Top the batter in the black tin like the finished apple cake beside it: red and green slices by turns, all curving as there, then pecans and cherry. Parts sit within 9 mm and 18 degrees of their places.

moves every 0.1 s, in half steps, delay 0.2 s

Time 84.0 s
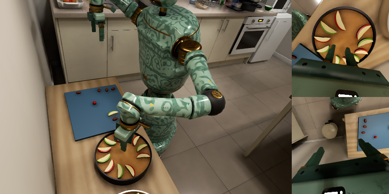C540 R452606494500600500551500414110e439555565 L506652357500600499456499410032e578597369

L464498600500444500500
L464500600502444501500
L464500598502442501500
L464502600502442501500
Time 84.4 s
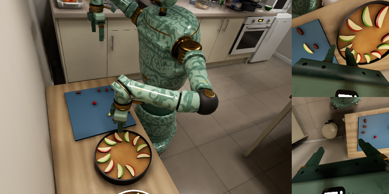C540 R452606494500600500551500414110e439555565 L498652378500600499497499400032e572597369

L464508598502444501500
L468516593500448500500
L472524579500456500500
L479530561502468501500
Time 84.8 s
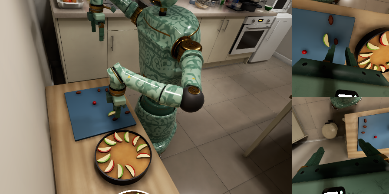C540 R452606494500600500551500414110e439555565 L491654399501600500539499408032e559596369

L487532538502480501500
L495522517
L498512506499498502500
hold
